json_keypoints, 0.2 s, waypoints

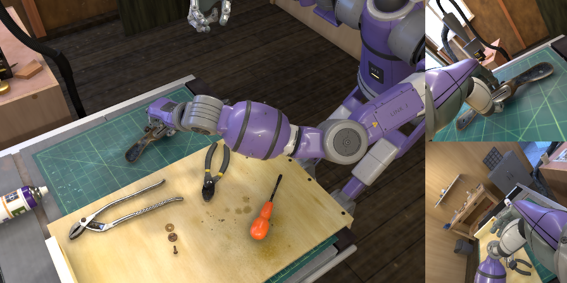R 499 -131 1185, 39 89 -24, 88 -44 -20, 21, tips 15 29 124, 24 65 126, 6 65 125, -10 40 66. L 621 -173 897, 8 -27 -96, -27 92 -28, 26, tips 15 -29 124, 23 -70 125, 6 -71 125, -10 -41 57. Camera 892 459 1618, -37 -55 -75, -84 55 1
{"right": {"points": [452.1, -237.3, 1214.3, 480.7, -121.6, 1189.3, 516.4, -139.4, 1181.0], "thumb": [14.7, 29.0, 124.3], "index": [24.0, 64.6, 125.6], "middle": [5.8, 64.9, 125.0], "ring": [-9.8, 40.1, 65.9]}, "left": {"points": [611.5, -140.6, 1012.5, 614.8, -152.1, 890.9, 627.3, -194.4, 903.9], "thumb": [14.7, -29.5, 123.5], "index": [23.2, -69.8, 124.7], "middle": [5.6, -71.2, 124.6], "ring": [-9.9, -41.1, 57.0]}}

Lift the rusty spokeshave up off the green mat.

{"right": {"points": [452.6, -237.6, 1213.9, 480.6, -123.8, 1181.0, 518.0, -138.4, 1187.3], "thumb": [14.6, 28.6, 124.3], "index": [23.8, 65.3, 125.7], "middle": [5.8, 65.5, 125.1], "ring": [-9.8, 40.2, 65.8]}, "left": {"points": [612.8, -139.1, 1026.1, 618.0, -156.8, 906.6, 626.3, -184.6, 914.8], "thumb": [17.4, -53.6, 114.6], "index": [22.0, -58.7, 122.2], "middle": [5.3, -58.6, 120.4], "ring": [-9.9, -41.6, 56.5]}}
